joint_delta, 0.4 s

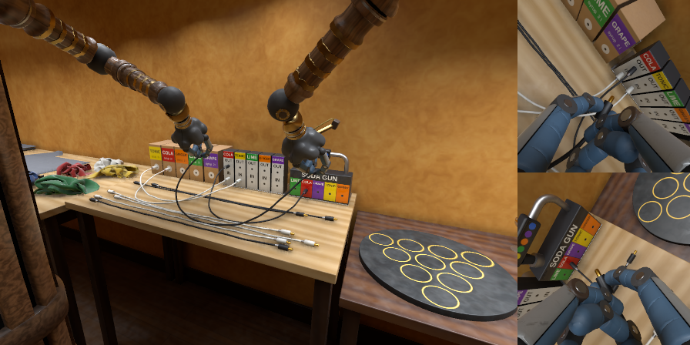R joints 66 96 -139 126 10 -58 -62, 607 -440 191, 62 -20 -76, -73 21 -65, 0, tips 0 22 147, 14 1 178, 0 -25 103, -15 -1 179. L joints 22 76 -119 119 26 -94 -59, 613 24 199, 64 14 -75, 74 13 66, 0, tips 0 -22 147, 14 0 178, 0 24 103, -15 0 179. Torso joints 524. Base. Camera -224 -607 429, 88 39 -29, 41 -91 1

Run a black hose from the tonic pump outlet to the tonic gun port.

R532404535321479700315500t500505493i483498490m500499509r520501489 L455492498369481649420500t500495493i483500490m500501509r518500490 B500500500
